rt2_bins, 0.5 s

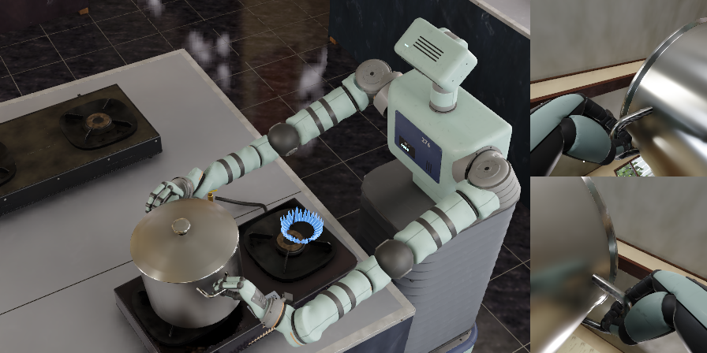R 805 -141 299, 88 46 -14, 12 7 99, 0, tips 16 34 103, 17 41 103, 4 42 105. L 779 139 296, 69 -68 -25, -18 17 -97, 0, tips 13 -39 102, 17 -44 103, 4 -35 103. Camera 1173 994 1524, -37 -62 -69, -86 50 1

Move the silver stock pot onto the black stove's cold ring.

0 134 122 116 129 128 125 254 127 128 128 128 128 128 128 128 128 140 123 116 124 125 140 255 128 128 128 128 128 128 128 127 129
